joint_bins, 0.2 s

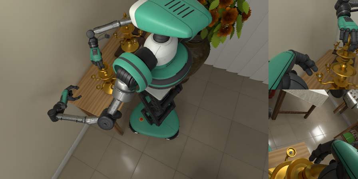R joints 73 -6 -83 54 109 -82 -84, 385 164 1066, 0 0 -100, -77 64 0, 43, tips 15 18 124, 23 76 126, 6 76 125, -10 40 66, -21 39 60. L joints -4 40 30 73 107 -96 -46, 349 422 1055, -9 -74 -67, -85 41 -34, 43, tips 15 -17 124, 24 -76 126, 7 -75 126, -10 -40 66, -21 -39 60. Torso joints 443. Base. Camera -317 461 2022, 36 -28 -89, -74 -67 -9

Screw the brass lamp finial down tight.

128 128 128 129 128 128 128 65 128 135 128 128 120 128 128 121 128 128 128 128 128 128 128 128 128 128 129 128 128 128 115 128 128 128 128 128 128 128 128 128 128 128 128 128 128 128 128 128 128 128
